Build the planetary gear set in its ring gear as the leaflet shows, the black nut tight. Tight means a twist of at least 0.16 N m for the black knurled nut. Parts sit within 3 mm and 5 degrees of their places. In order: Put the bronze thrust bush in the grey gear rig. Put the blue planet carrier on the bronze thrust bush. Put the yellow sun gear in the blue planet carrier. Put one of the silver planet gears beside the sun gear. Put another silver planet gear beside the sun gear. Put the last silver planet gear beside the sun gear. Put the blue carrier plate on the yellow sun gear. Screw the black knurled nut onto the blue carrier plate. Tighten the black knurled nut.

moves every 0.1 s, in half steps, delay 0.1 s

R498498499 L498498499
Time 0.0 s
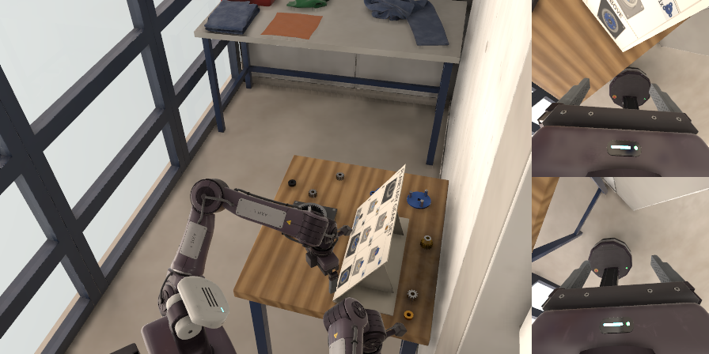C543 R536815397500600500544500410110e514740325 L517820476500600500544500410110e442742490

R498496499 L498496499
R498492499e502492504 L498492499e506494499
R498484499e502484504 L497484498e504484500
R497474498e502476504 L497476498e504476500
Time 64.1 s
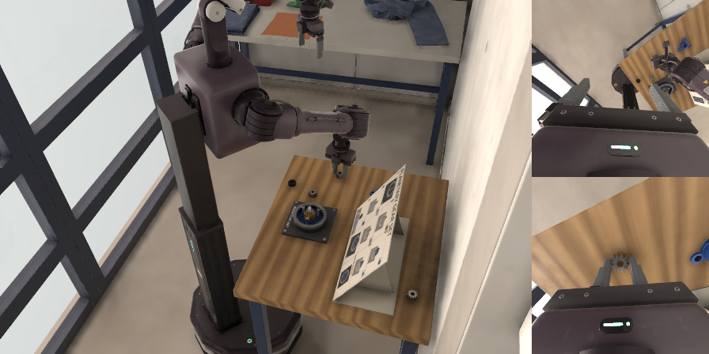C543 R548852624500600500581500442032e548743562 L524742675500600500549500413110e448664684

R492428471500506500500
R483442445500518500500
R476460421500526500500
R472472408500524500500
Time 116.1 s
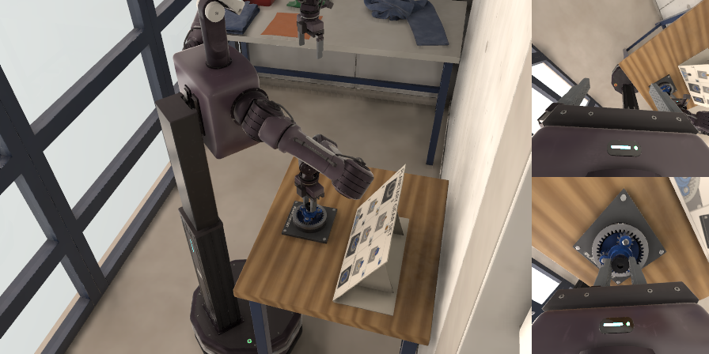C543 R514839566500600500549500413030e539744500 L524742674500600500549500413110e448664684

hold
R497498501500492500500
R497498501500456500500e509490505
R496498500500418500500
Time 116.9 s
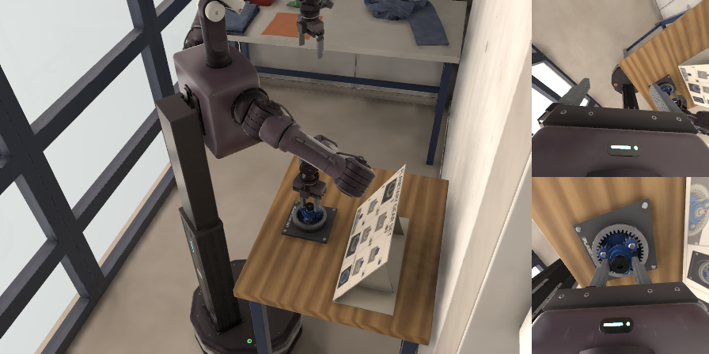C543 R514839566500600500590500457041e540743501 L524742674500600500549500413110e448664684

R497500501500400500500
R497498501500400500500
R497498501500398500500
R498500499500398500500e509490508
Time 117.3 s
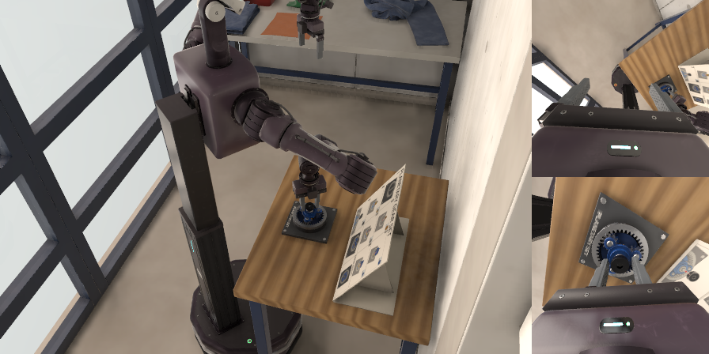C543 R514839566500600500595500532041e542741503 L524742674500600500549500413110e448664684

R498500499500400500500
R497498501501400498500
R497498501501398498500
R498500499500400500500e510488511
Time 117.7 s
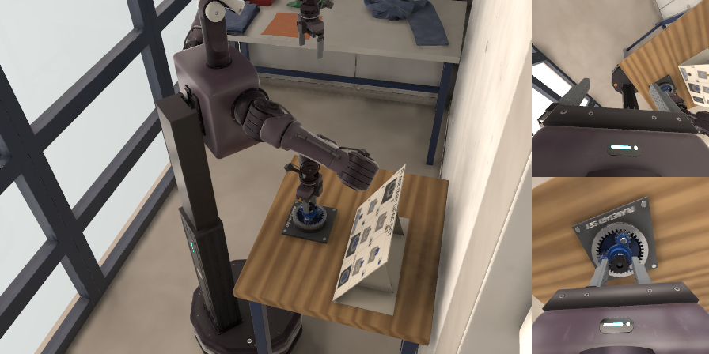C543 R514839566500600500545500589041e543739504 L524742674500600500549500413110e448664684

R498500499500400500500
R498498499500398500500
R497498501500398500500
R497498501500400500500e510486514
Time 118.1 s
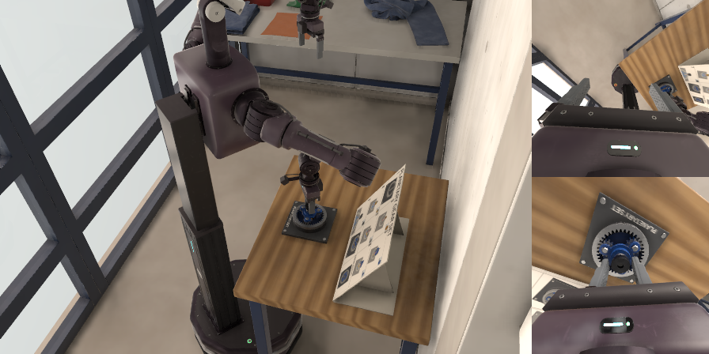C543 R514839566500600500470500595041e545737505 L524742674500600500549500413110e448664684

R498500499500400500500
R500500500500400500500
R498500499500398500500
R497498501501398498500e510486514
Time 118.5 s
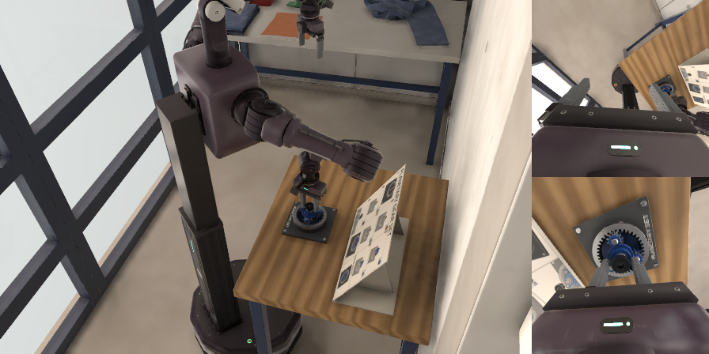C543 R514839566500600500412500548041e546735508 L524742674500600500549500413110e448664684

R496498500500400500500
R498498499500400500500
R497500501500398500500e500502500
R497500501500398500500
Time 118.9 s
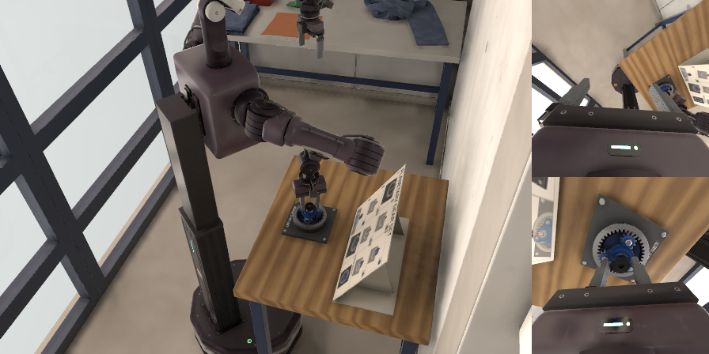C543 R514839566500600500404500473041e548732510 L524742674500600500549500413110e448664684

R498498499500400500500
R498498499500406500500
R497498501500442500500
R497500501500480500500
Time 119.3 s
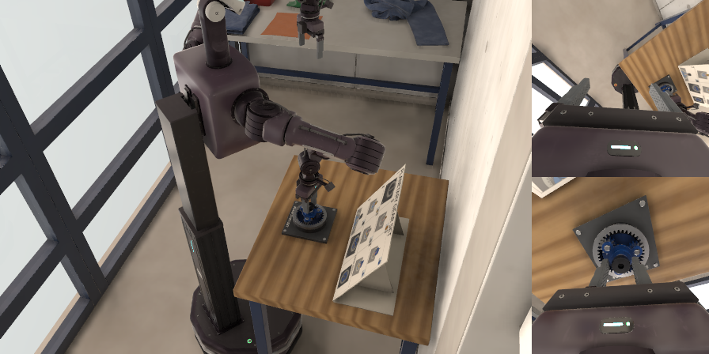C543 R514839566500600500449500414041e549731511 L524742674500600500549500413110e448664684

hold
hold
R498498499500502500479
hold
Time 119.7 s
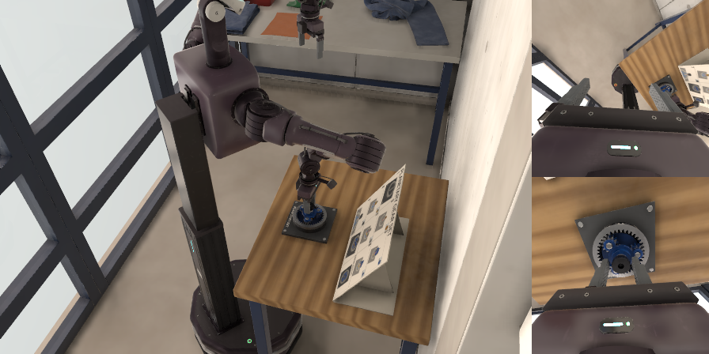C543 R514839566500600500457500410041e549731511 L524742674500600500549500413110e448664684

hold
hold
hold
hold
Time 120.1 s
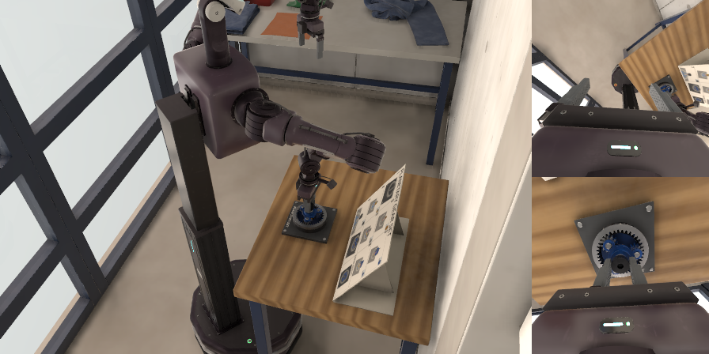C543 R514839566500600500456500410031e549731511 L524742674500600500549500413110e448664684

R497500501500506500500
R497500501500542500500
R497498501500582500500
R497498501500598500500e493510496
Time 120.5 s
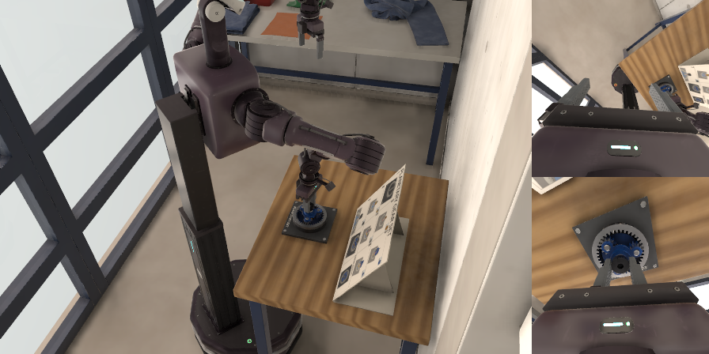C543 R514839566500600500437500422031e548732511 L524742674500600500549500413110e448664684

R498498503500600500500
R498498503500600500500
R498498503500602500500
R498498503500602500500
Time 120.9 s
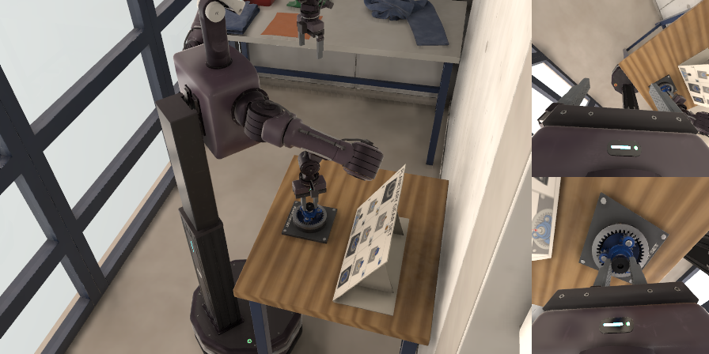C543 R514839566500600500401500487031e547734508 L524742674500600500549500413110e448664684

R498498503500600500500e496508495
R498498503500600500500
R499498502500600500500
R499498502500602500500
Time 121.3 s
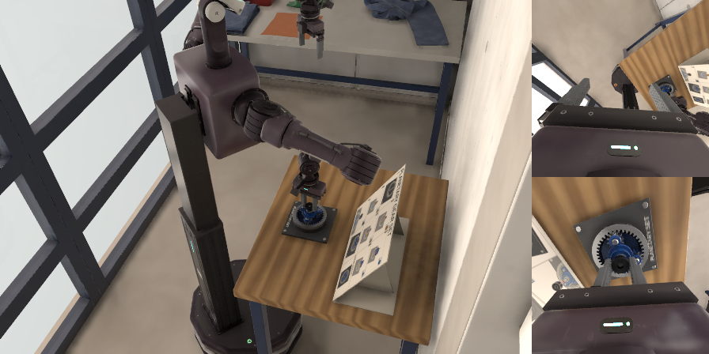C543 R514839566500600500420500560031e545737506 L524742674500600500549500413110e448664684

R499498502500602500500
R499498502500600500500e497506498
R499498502500600500500
R499498502500602500500
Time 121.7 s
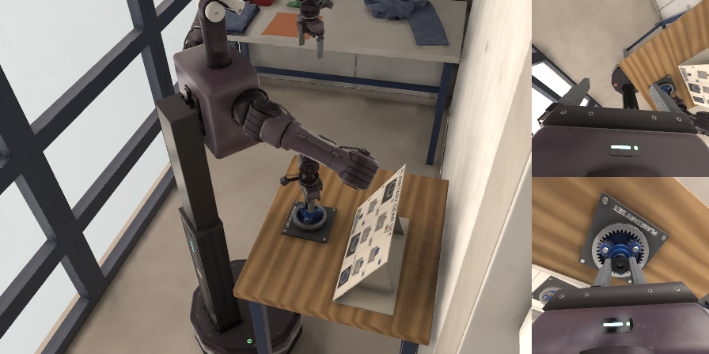C543 R514839566500600500484500599031e543739504 L524742674500600500549500413110e448664684

R499498502500602500500
R499498502500600500500e497506498
R499498502500600500500
R499498502500600500500
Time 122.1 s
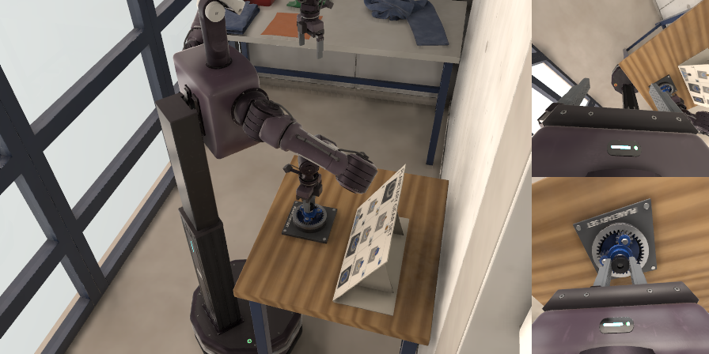C543 R514839566500600500558500582031e542741503 L524742674500600500549500413110e448664684

R499498502500600500500
R499498502500602500500e497506498
R499498502500602500500
R499498502500602500500
